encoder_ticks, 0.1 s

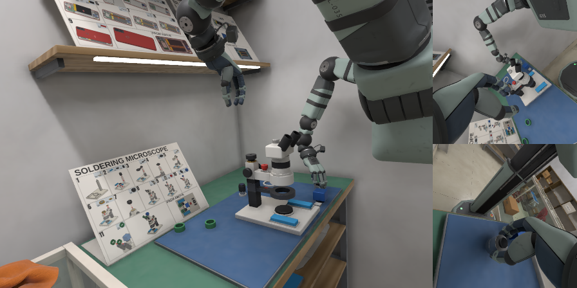R joints 114 29 5 99 2 -47 -156, 360 -263 43, 0 0 -100, -71 71 0, 31, tips 12 15 105, 20 59 105, 6 58 105, -8 34 56. L joints 170 45 25 110 23 -61 -89, 396 199 414, 0 -1 -100, -8 100 0, 30, tips 12 -18 105, 20 -60 105, 5 -61 105, -9 -34 55. Torso joints 780. Base. Camera 41 677 420, 65 -74 -18, -76 -65 -11
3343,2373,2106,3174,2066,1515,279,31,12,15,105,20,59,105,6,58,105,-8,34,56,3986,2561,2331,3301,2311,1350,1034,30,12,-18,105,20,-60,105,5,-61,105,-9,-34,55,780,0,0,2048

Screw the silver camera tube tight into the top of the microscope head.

3343,2373,2106,3174,2066,1515,279,13,13,30,102,19,51,104,6,56,104,-8,34,54,3987,2561,2331,3301,2311,1350,1034,30,12,-18,105,20,-60,105,5,-61,105,-9,-34,55,780,0,0,2048
